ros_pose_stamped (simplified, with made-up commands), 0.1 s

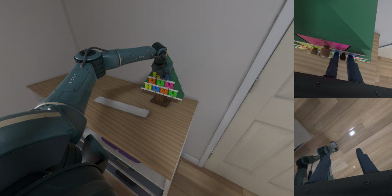R 248 -420 118, -1 0 -100, -26 -97 1, 60. L 659 383 226, 52 8 -85, 16 -99 0, 20. Base. Head 40 34. Camera 97 57 505, 63 53 -56, 64 -77 0
right_pose: {position: {x: 0.2480, y: -0.4201, z: 0.1177}, orientation: {x: 0.991, y: -0.130, z: -0.004, w: 0.002}}
right_gripper: {position: 0.0598}
left_pose: {position: {x: 0.6587, y: 0.3832, z: 0.2264}, orientation: {x: -0.959, y: -0.075, z: -0.272, w: 0.021}}
left_gripper: {position: 0.0197}
base: {forward: 0.0000, left: 0.0000, turn_left: 0.000}
head: {pan: 0.698, tilt: 0.595}

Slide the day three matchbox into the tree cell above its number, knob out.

right_pose: {position: {x: 0.2482, y: -0.4201, z: 0.1176}, orientation: {x: 0.991, y: -0.130, z: -0.004, w: 0.002}}
left_pose: {position: {x: 0.6371, y: 0.3825, z: 0.2287}, orientation: {x: -0.958, y: -0.076, z: -0.274, w: 0.021}}
